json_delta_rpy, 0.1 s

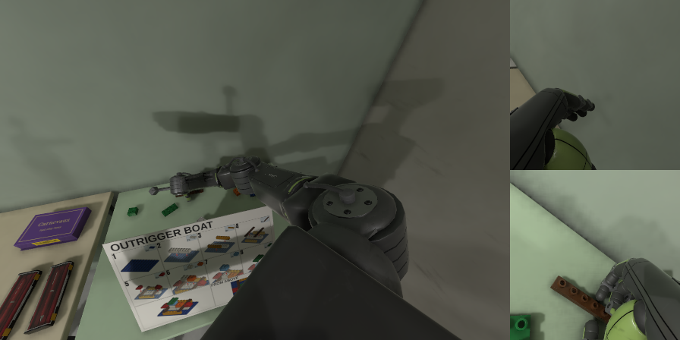R 639 -248 -4, 0 -1 -100, 81 -58 1, 15, tips 17 26 106, 17 68 108, 6 43 74, -10 40 66, -21 39 59. L 575 164 556, 41 -84 -37, -89 -45 4, 96, tips 15 12 123, 21 -106 124, 4 -106 125, -13 -107 122, -28 -104 102. Base. Head -50 46. Camera 77 -61 689, 45 -53 -72, -76 -65 0

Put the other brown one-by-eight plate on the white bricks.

{"right": {"index": {"index_x": 0.1, "index_y": -1.2, "index_z": -0.4}}}
